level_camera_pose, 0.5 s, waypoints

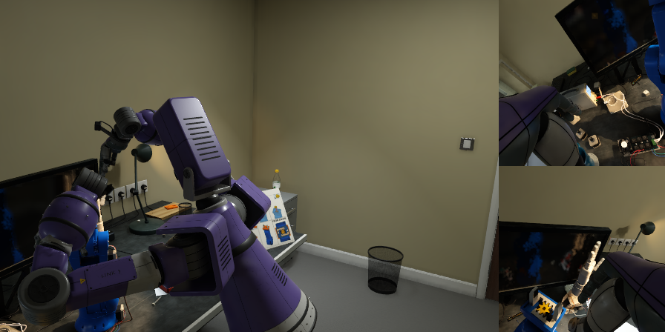R -488 349 1332, -26 96 -13, -45 0 89, 12, tips 15 28 124, 15 67 126, 6 43 74, -10 40 66. L -492 486 1026, 0 100 0, 97 0 -26, 96, tips 15 12 123, 21 -106 124, 4 -106 125, -13 -107 122. Base. Camera 908, 0 23 97, 100 -1 0
R378587583474596487455500589012t500500500i500500500m500500500r500500500 L377621507500600500597500474096t500500500i500500500m500500500r500500500 B500500500

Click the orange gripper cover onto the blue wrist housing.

R392585585493599490414500551013i500499500
